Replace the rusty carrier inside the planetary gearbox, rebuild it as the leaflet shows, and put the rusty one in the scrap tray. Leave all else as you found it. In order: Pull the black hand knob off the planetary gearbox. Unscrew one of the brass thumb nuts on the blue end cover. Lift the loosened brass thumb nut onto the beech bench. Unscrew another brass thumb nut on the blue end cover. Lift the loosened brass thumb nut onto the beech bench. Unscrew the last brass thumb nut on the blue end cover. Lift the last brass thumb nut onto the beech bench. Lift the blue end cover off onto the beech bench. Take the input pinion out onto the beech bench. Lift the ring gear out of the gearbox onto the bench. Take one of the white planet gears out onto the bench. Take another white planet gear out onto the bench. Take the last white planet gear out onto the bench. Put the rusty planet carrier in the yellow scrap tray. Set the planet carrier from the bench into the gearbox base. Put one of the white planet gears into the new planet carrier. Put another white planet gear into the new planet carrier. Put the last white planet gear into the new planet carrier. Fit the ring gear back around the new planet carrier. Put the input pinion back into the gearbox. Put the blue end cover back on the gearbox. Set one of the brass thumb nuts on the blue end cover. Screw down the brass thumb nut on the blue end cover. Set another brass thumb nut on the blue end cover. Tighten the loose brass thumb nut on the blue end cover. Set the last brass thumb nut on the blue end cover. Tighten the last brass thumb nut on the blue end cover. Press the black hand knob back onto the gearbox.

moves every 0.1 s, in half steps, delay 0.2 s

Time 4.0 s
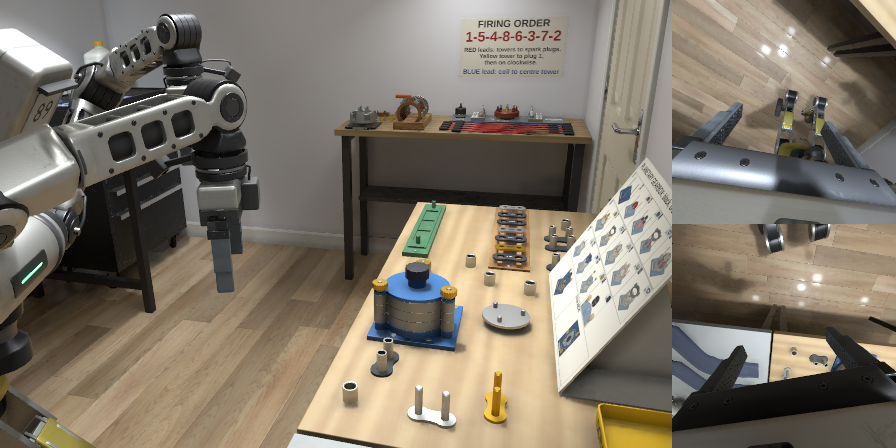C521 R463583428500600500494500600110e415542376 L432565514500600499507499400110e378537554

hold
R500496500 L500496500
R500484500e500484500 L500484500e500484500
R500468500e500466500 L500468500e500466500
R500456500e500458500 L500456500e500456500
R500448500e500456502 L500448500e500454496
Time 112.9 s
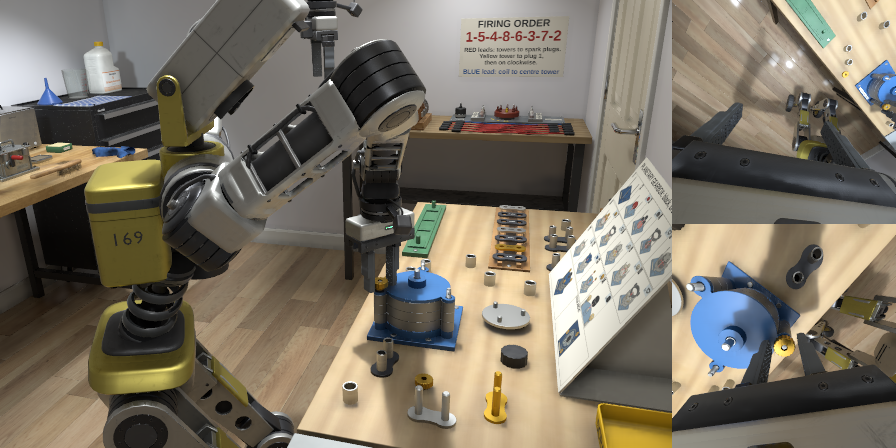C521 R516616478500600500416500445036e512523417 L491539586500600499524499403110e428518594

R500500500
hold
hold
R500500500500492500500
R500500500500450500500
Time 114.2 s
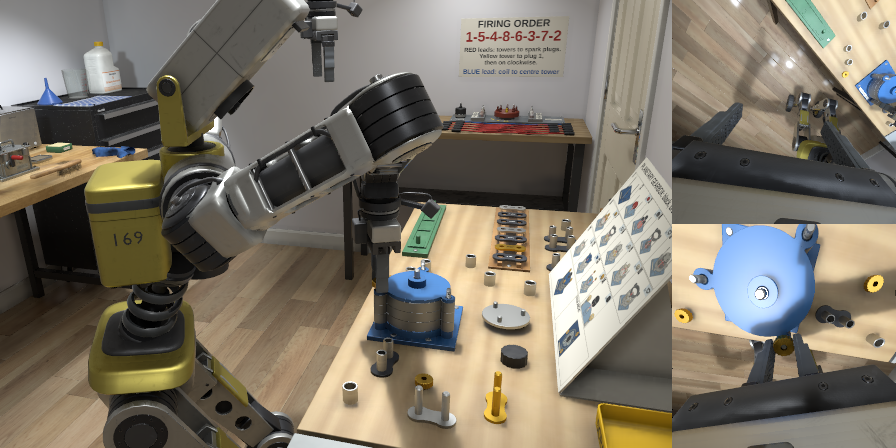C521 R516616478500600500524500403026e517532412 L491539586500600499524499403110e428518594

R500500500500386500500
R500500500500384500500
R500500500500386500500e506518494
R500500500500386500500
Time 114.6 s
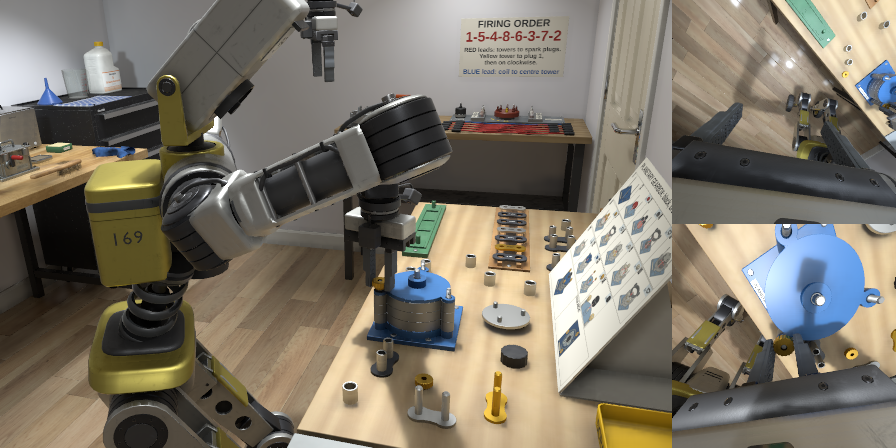C521 R516616478500600500590500456026e519538410 L491539586500600499524499403110e428518594

R500500500500384500500
R500500500500384500500e506516496
R500500500500386500500
R500500500500386500500
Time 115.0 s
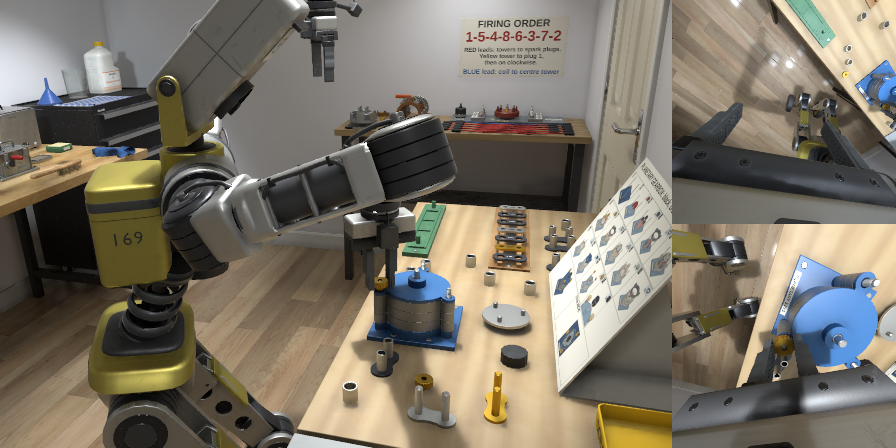C521 R516616478500600500591500541026e520542409 L491539586500600499524499403110e428518594

R500500500500386500500e504514498
R500500500500386500500
R500500500500384500500
R500500500500384500500e504512498
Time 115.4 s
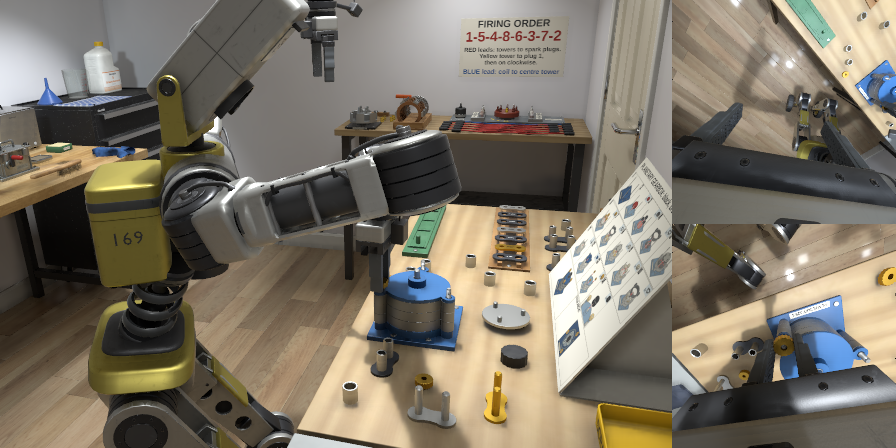C521 R516616478500600500527500596026e522546408 L491539586500600499524499403110e428518594

R500500500500386500500
R500500500500386500500
R500500500500392500500e502512500
R500500500500434500500
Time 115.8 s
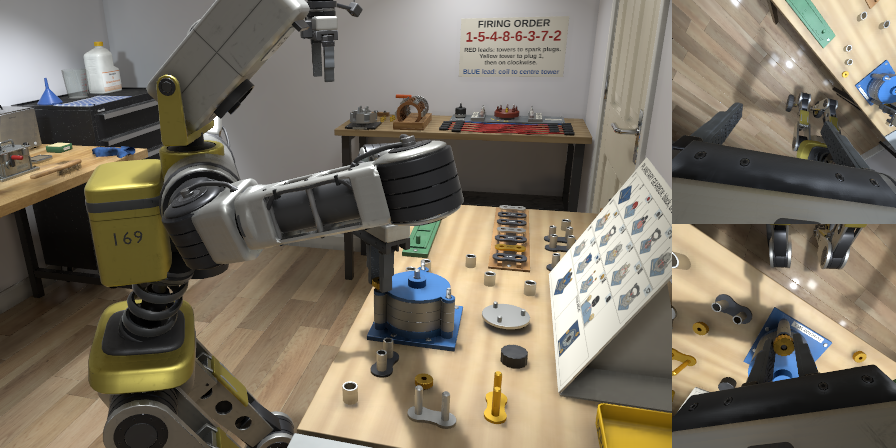C521 R516616479500600500453500588026e522549407 L491539586500600499524499403110e428518594

R500500500500478500500
R500500500500496500500
hold
R500500500500500500510
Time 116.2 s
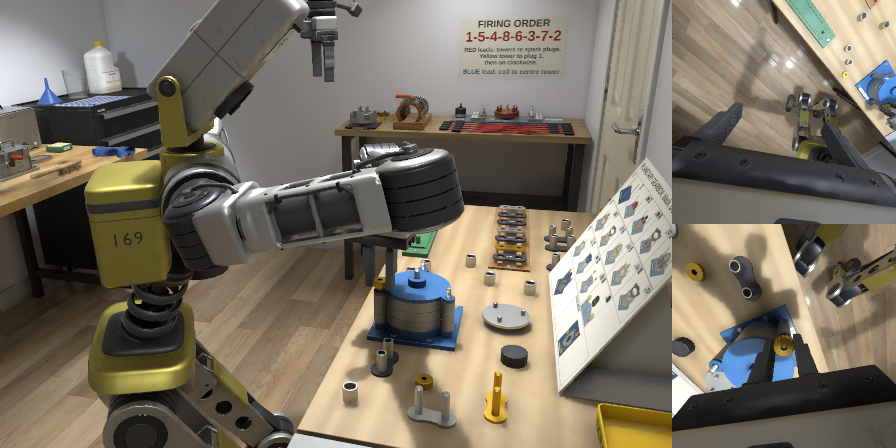C521 R516616479500600500410500544026e523551407 L491539586500600499524499403110e428518594

hold
hold
hold
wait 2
R500500500500508500500
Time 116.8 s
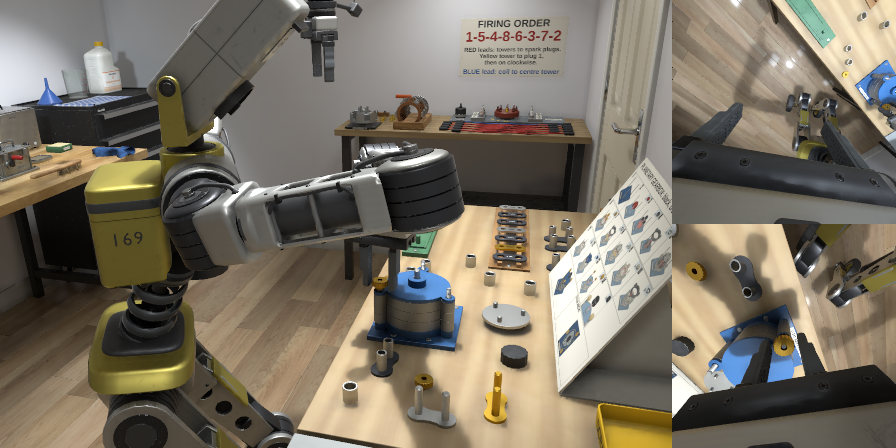C521 R516616479500600500410500544036e523551407 L491539586500600499524499403110e428518594

R500500500500548500500
R500500500500592500500
R500500500500612500500e496482504
R500500500500614500500
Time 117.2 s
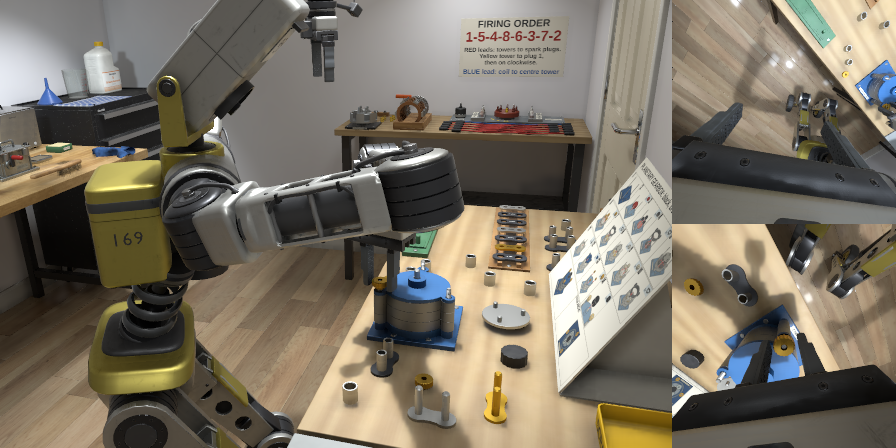C521 R516616479500600500424500565036e523551407 L491539586500600499524499403110e428518594

R500500500500614500500
R500500500500614500500e494482504
R500500500500614500500
R500500500500614500500
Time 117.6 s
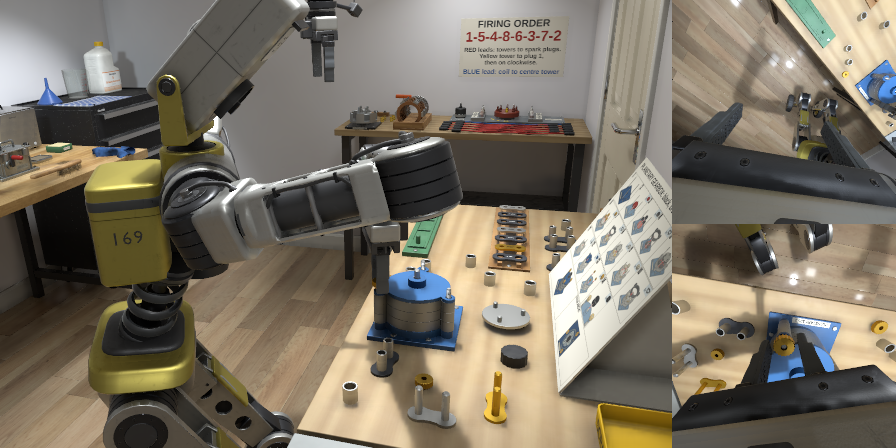C521 R516616478500600500501500600036e522548408 L491539586500600499524499403110e428518594

R500500500500616500500e496486502
R500500500500616500500
R500500500500614500500e494482504
R500500500500614500500
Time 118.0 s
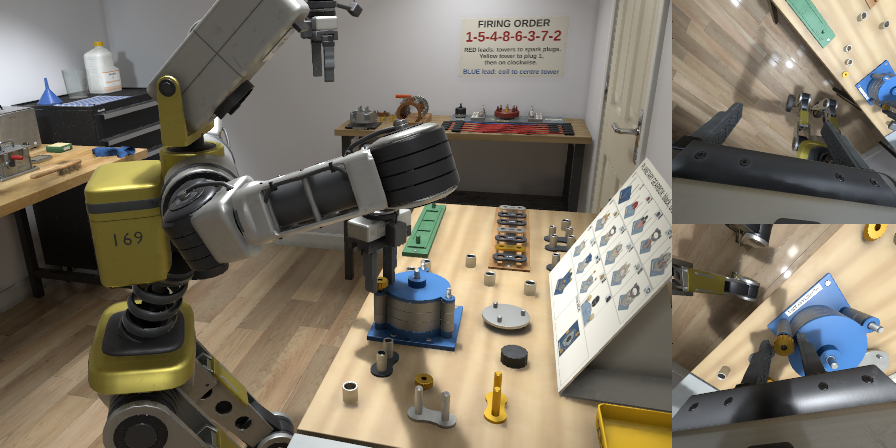C521 R516616478500600500577500563036e521544409 L491539586500600499524499403110e428518594

R500498500500614500500e492478505
R500500500500614500500
R500500502500616500500e490476507
R500500500500616500500
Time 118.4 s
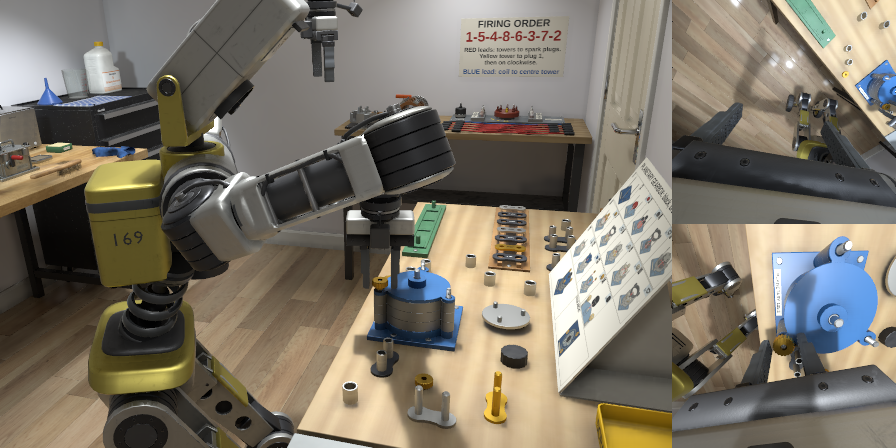C521 R516616478500600500598500482036e520540410 L491539586500600499524499403110e428518594

R500500500500614500500
R500500500500614500500
R500500500500614500500e487472511
R500500500500614500500
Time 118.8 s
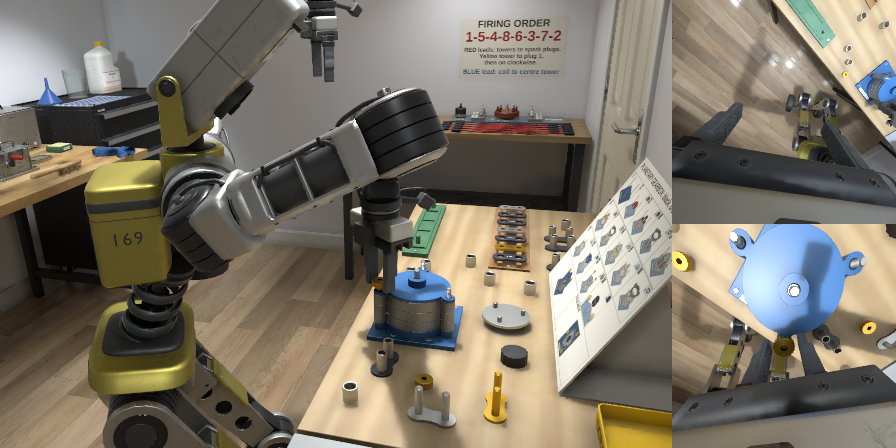C521 R516616479500600500549500413036e518535411 L491539586500600499524499403110e428518594

R498500500500614500500
R500500500500614500500
R500498500498614500500e483468519
R500500500498608500500
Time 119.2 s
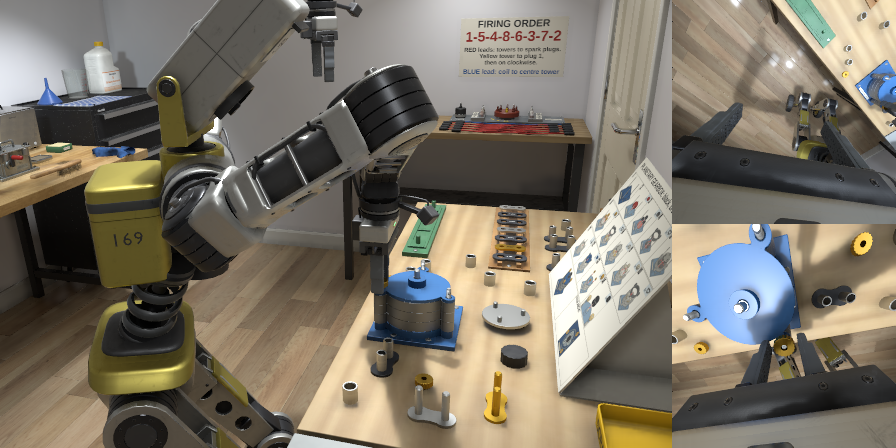C521 R516616479500600500464500407036e515529413 L491539586500600499524499403110e428518594

R500500500500566500500
R500500500500522500500
hold
R500500500500500500500
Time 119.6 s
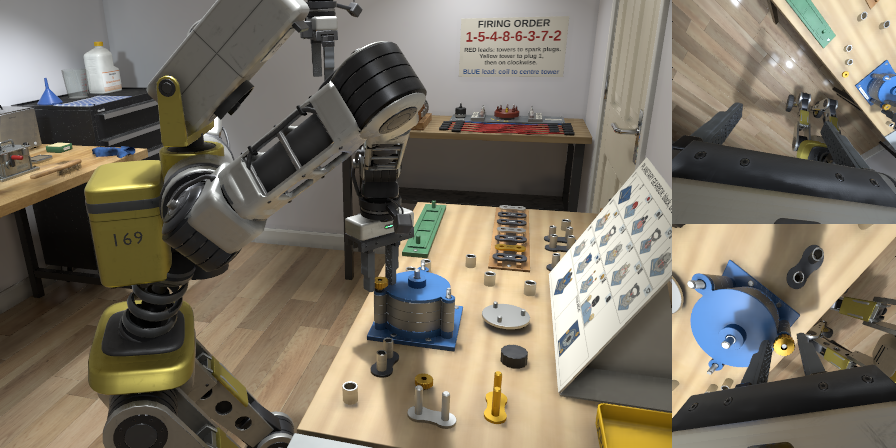C521 R516616479500600500417500444036e512524417 L491539586500600499524499403110e428518594

R500500500500500500464
hold
hold
hold
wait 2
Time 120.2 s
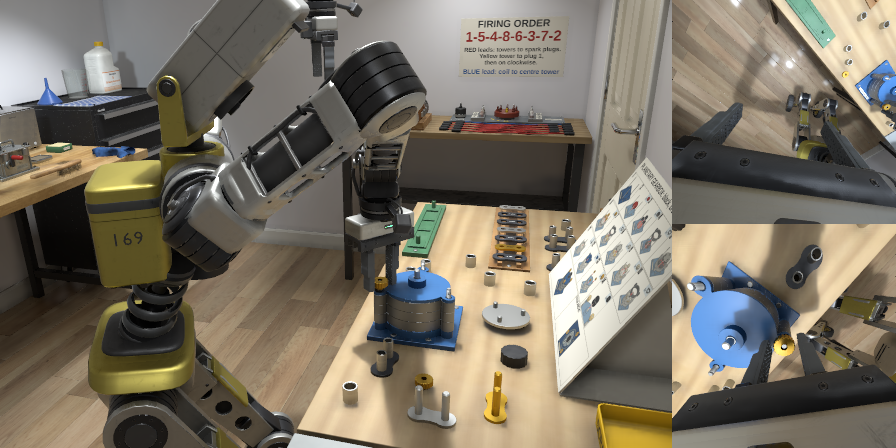C521 R516616479500600500416500446036e512524417 L491539586500600499524499403110e428518594

R500500500500492500500
R500500500500450500500
R500500500500408500500
R500500500502390500500
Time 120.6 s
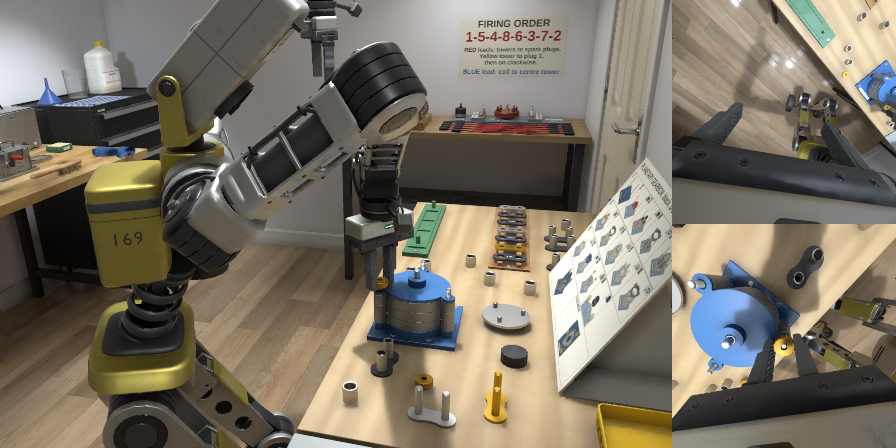C521 R516616479500600500417500444026e512524417 L491539586500600499524499403110e428518594

R500500500502386500500e513526485
R500500500500384500500
R500500500500384500500
R500500500500386500500
